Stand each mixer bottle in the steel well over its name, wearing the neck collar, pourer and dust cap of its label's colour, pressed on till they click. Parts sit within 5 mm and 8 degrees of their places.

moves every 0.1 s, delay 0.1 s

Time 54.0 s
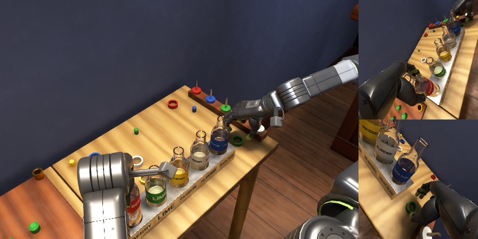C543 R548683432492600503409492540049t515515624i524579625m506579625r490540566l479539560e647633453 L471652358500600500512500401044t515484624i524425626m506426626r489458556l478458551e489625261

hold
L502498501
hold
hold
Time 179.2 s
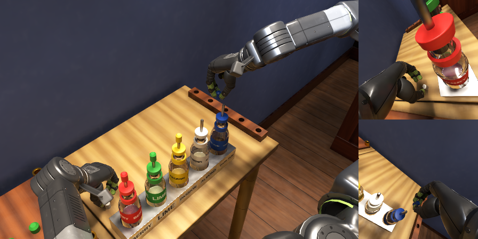C543 R529633420497600504427495568005t515537624i524556625m506558625r491541558l479541552e619588439 L453682373500600500460500408027t515474624i523433625m506432625r490460566l479461559e477620286

R506498487t501510497i499494498m500495498r499501499l500501499
R503503494r500501499 L502499501
R501502498
Rr500501499l500500499
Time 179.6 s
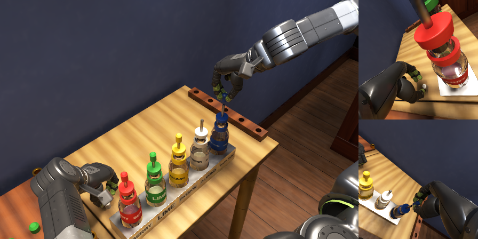C543 R530631415497600504427495568005t515537624i524556625m506558625r490542557l478542551e618587438 L453682374500600500460500408027t515474624i523433625m506432625r490460566l479461559e477620287

R501499499500501501500
R502499499
R502499500500500500500
hold
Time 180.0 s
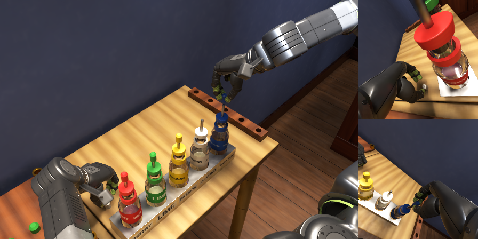C543 R530631415496600504428495569005t515537624i524556625m506558625r490542556l478542551e618587438 L453682374500600500460500408027t515474624i523433625m506432625r490460566l479461559e477620286

hold
hold
R502500499500500501500 L501500499
R502501499 L501502499
